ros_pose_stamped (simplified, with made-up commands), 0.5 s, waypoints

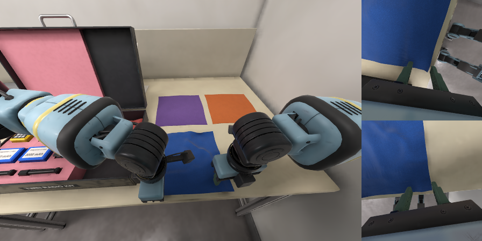R 350 -137 37, 1 1 -100, 17 -99 -1, 50. L 334 64 29, 1 0 -100, -100 -6 -1, 45. Base. Head 0 45. Camera 218 0 421, 71 0 -71, 0 -100 0
right_pose: {position: {x: 0.3502, y: -0.1370, z: 0.0374}, orientation: {x: -0.996, y: -0.085, z: -0.003, w: 0.005}}
right_gripper: {position: 0.0498}
left_pose: {position: {x: 0.3344, y: 0.0643, z: 0.0288}, orientation: {x: -0.729, y: 0.684, z: -0.003, w: 0.004}}
left_gripper: {position: 0.0452}
base: {forward: 0.0000, left: 0.0000, turn_left: 0.000}
head: {pan: 0.000, tilt: 0.787}

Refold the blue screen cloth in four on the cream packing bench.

right_pose: {position: {x: 0.3707, y: -0.1424, z: 0.0666}, orientation: {x: -0.967, y: -0.255, z: -0.003, w: 0.002}}
left_pose: {position: {x: 0.3432, y: 0.0669, z: 0.0586}, orientation: {x: -0.729, y: 0.684, z: -0.002, w: 0.003}}
left_gripper: {position: 0.0483}
base: {forward: 0.0001, left: 0.0001, turn_left: 0.000}
